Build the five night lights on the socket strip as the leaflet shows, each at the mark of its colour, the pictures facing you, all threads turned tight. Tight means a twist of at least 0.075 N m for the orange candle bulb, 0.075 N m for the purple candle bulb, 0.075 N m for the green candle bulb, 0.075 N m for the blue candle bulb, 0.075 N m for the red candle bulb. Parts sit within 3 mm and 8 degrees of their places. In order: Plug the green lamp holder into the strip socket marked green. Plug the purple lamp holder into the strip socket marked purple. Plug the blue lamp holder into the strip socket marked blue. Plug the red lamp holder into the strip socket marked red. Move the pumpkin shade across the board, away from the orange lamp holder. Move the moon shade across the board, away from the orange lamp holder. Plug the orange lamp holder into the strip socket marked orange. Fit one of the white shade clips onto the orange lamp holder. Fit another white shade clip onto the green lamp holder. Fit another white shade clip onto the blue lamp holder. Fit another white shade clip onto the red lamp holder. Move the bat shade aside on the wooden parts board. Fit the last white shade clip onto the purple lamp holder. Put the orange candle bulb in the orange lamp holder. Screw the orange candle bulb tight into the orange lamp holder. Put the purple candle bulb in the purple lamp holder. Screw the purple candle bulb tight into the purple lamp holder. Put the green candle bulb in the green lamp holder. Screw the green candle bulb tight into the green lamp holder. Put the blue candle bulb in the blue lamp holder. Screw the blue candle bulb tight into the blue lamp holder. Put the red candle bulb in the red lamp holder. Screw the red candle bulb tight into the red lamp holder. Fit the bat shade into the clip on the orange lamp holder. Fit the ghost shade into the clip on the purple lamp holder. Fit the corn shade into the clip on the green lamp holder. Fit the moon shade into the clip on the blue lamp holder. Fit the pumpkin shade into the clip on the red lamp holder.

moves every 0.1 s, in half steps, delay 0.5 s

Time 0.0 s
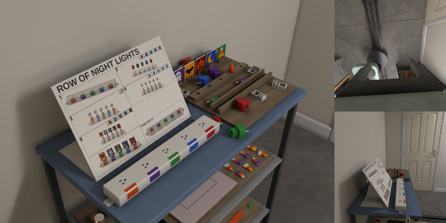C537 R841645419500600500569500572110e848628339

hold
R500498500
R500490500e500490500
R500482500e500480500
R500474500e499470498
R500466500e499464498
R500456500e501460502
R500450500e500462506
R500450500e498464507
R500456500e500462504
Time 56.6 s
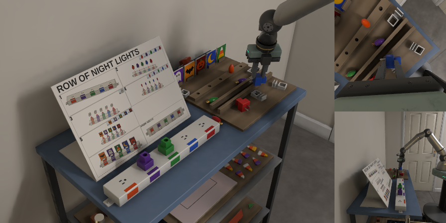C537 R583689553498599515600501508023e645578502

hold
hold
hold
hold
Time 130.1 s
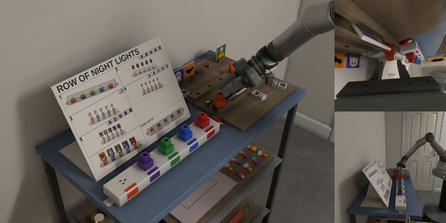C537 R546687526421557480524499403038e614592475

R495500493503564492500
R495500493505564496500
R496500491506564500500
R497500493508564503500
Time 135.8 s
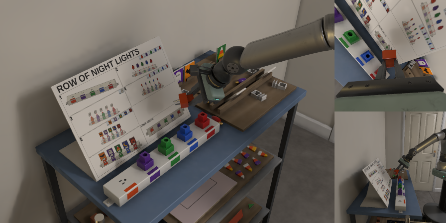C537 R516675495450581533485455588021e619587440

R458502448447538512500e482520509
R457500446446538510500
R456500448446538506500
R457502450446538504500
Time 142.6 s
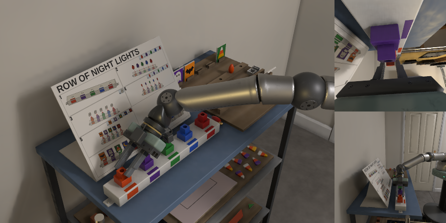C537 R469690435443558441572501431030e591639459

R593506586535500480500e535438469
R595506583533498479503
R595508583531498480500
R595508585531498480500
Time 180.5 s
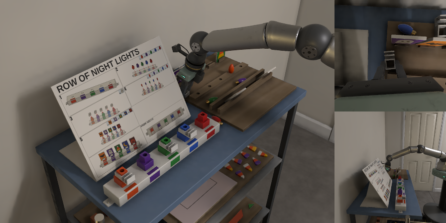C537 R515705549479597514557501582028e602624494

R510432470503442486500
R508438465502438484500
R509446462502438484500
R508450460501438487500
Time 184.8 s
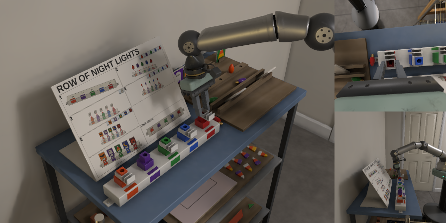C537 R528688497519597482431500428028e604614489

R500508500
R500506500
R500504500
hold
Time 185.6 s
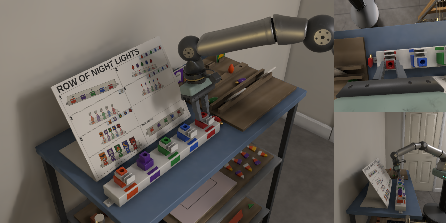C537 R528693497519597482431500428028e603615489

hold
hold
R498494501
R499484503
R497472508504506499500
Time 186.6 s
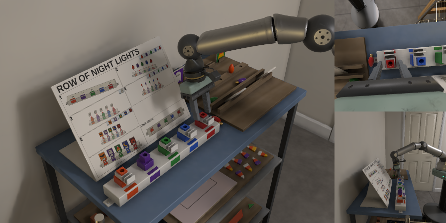C537 R528690497519597482431501428045e604615489

R497486602525558514500
R495490609524558517497
R497494613520558518500
R497494613519558521497
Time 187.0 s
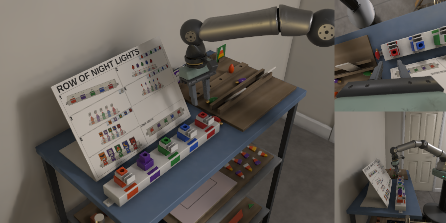C537 R527681507512599490416505445040e606611489

R495498615518558523500
R496500611516558526496
R494506607515556528500
R493508599513554529500
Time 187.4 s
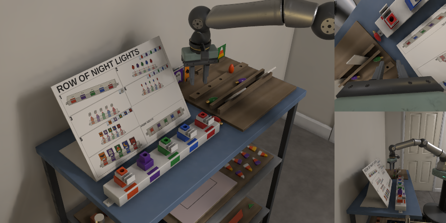C537 R526679530500600505401500487033e609608493

R492514585508548527500
R491518566507538523500
R493518543505526518500
R494514524504516511500
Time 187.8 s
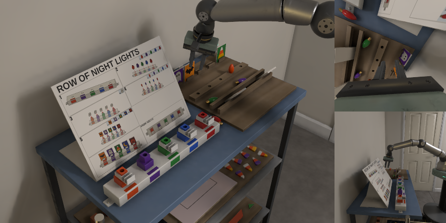C537 R525678555487597520407481531026e611609498

R496508512502508506500
hold
hold
hold
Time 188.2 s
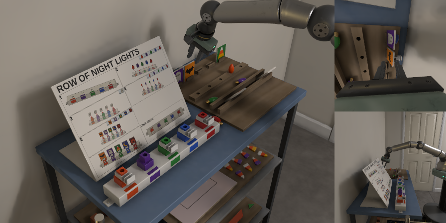C537 R524681572478592532427463557026e611614503

hold
R499506503
R498514505
R494526507
R490532508
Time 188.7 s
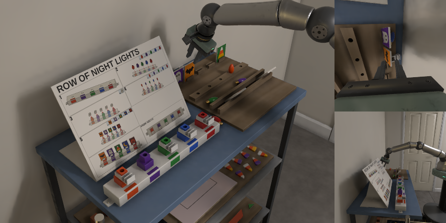C537 R523683574476591534432460561026e610615503

R491532510503500501500
R493526509
R496516506
R497510503
hold
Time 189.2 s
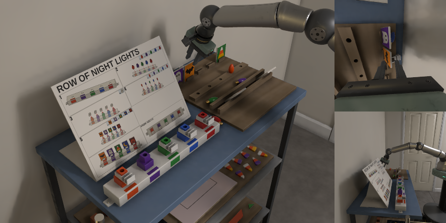C537 R522686575476591534431460561026e610618504

R500500500
R500500500500500500483
hold
hold
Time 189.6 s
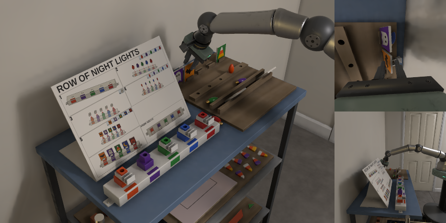C537 R521691576476591535432459560026e608623505

hold
hold
R499496503
R499494503
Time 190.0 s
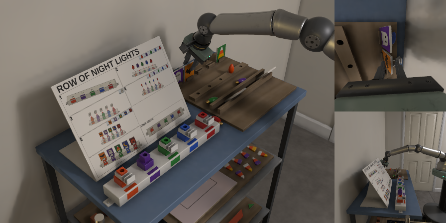C537 R520692577476591535432459560014e608624505

R500490500
R502488499501500502497
R503490497
R505492496
R505496496
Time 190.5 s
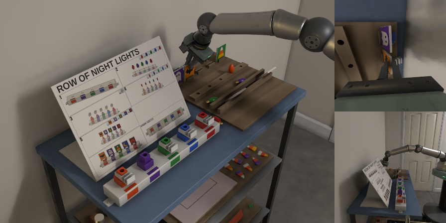C537 R521692577476591534432459560011e608624506

R503496497
R501496497502500499496
hold
hold
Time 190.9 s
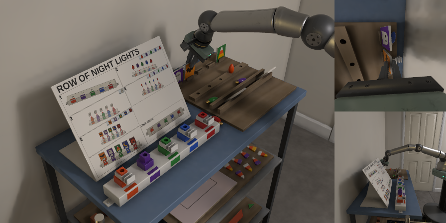C537 R521690576476591534432459561009e609622505

hold
hold
hold
R500500500500500500505
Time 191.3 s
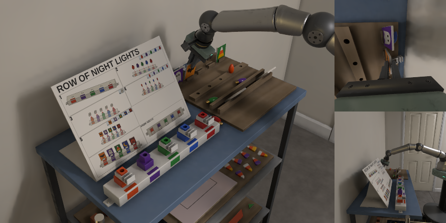C537 R522690575477591534432460561007e609620504

hold
R498502501501500502496
R500502500
hold
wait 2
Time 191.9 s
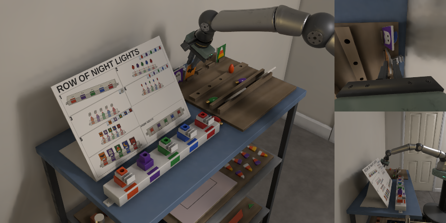C537 R523689575478592534432461562012e609620504

hold
hold
hold
hold
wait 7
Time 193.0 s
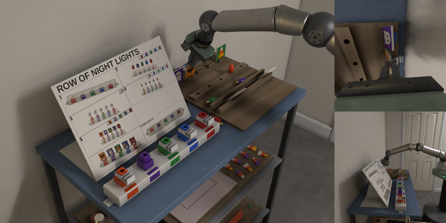C537 R523690575477591534432460562008e609619504

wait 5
R502492499500498500495
R505482496
R516470492503500501500
R528456485504498505500
R550454474505496509500
R571458462505494509500
R586466450505494507500
R595480446504496505500
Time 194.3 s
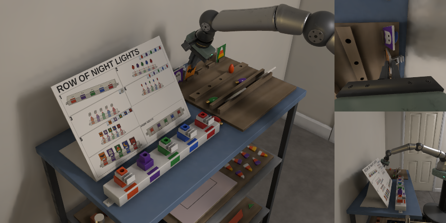C537 R523689574478592533432461562006e610618504

R603494439501496504500
R609502434501494502500
R597514441500494504500
R570520460499496503500
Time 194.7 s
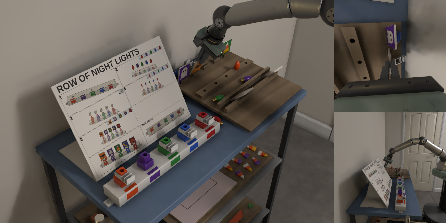C537 R533682569471589534433456560005e618598498

R533510481
R508504493
hold
hold
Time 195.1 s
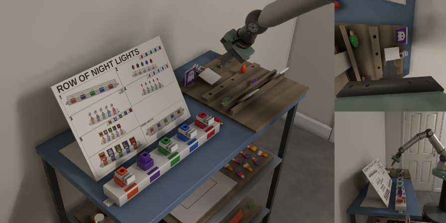C537 R554679557464586537435448556000e634579489

hold
hold
hold
hold
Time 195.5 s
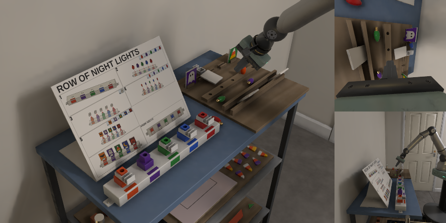C537 R563681552462585536435447555000e640574487

hold
hold
hold
hold
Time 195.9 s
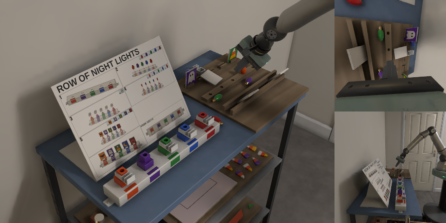C537 R563681552462585536435448555000e640574487

hold
hold
hold
hold
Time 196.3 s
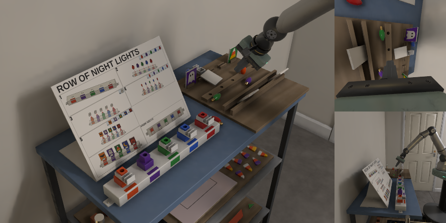C537 R563681552462585536435448555000e640574487

R497494503497506503500
R495488508493514505507
R489486515488524507500
R481488522482534509506
R474494534479546512500
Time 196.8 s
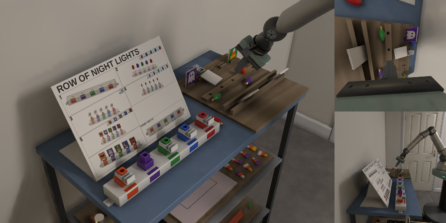C537 R563681552462585536435448555000e640574487

R467500543475554514507
R463506549473556515500
R460512552474558516507
R458518553476558516500
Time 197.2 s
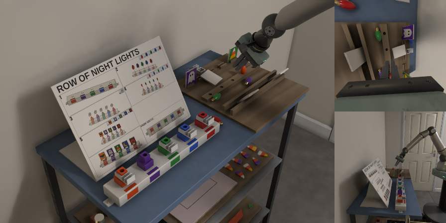C537 R561679554463586535443449564004e639575487

R456520553477558513506
R459522555477558513500
R460526552478558515507
R462530551480560514500
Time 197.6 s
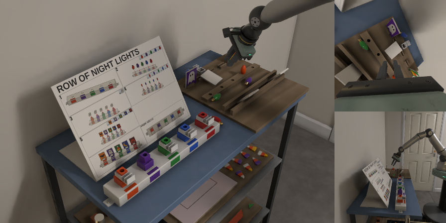C537 R555679561467588533473457586017e631581491

R463532549481558512503
R468534540483550511500
R477532530487542510500
R484526519490530506500
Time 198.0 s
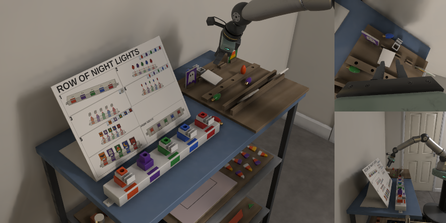C537 R545683574472591530524477594030e620595497

R490518513495518504500
R497510508499508503500
hold
R498500501500500500500
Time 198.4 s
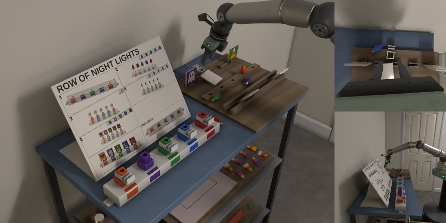C537 R537690585476593527563494577040e612614505

hold
R500500500
hold
hold
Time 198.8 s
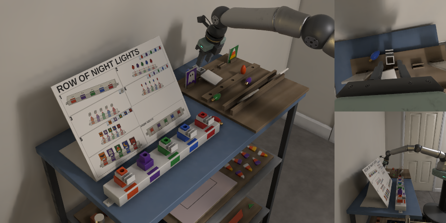C537 R535695588477594526575500566040e610623509

hold
R500508500
R498516501
R497526503
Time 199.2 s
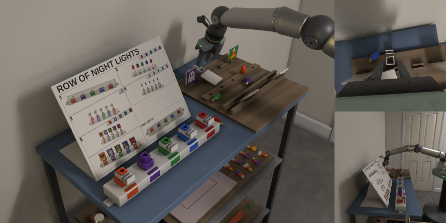C537 R535695588477594526575500566040e610624509

R497532503
R497534503
R497528503
R499520503
R498510501
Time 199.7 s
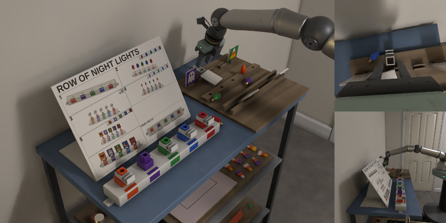C537 R534697588477594526575500566040e610625509

R500504500497500499500
hold
R501500502500500500500
R500500500500500500482
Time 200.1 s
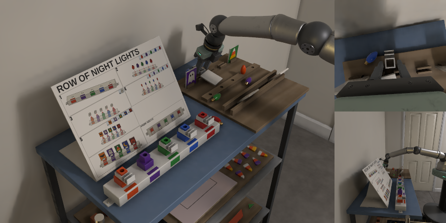C537 R534704589477594526575500566040e609629511

hold
hold
hold
hold
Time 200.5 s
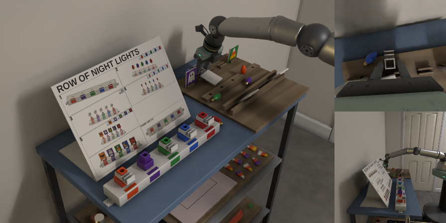C537 R534705589478594525575500566040e609631511

R500500500500500500494
hold
hold
hold
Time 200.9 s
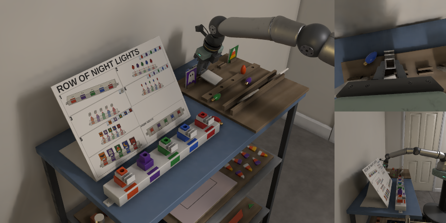C537 R534705589478594525575500566028e609631511

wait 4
R501492497500498500500
R503480492500494500500
R512464480499486498500
R519452467498478494500
R528444446497468493500
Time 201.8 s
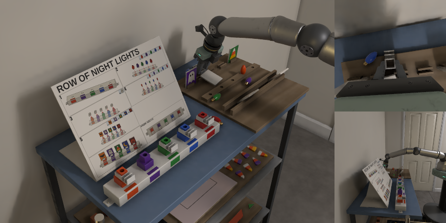C537 R534705589478594525575500566028e609631511

R537442430497458493500
R545448416497452493500
R551458410497452493500e542404458
R553468404495452493500e546414458
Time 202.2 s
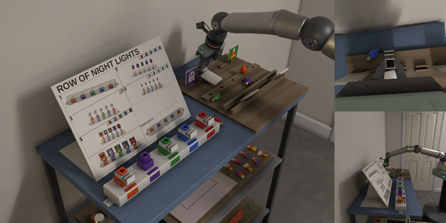C537 R536699586477595523570500572028e610625510

R554474402495452493500
R554480402496452495500
R553486400495452498500
R556492401496450500500
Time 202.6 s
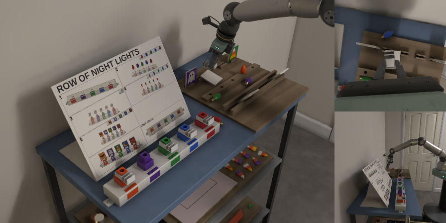C537 R543688572476596515547498588028e617603502

R557500403496448501500
R554510402494444502500
R550522408495442504500
R545540418496442506500
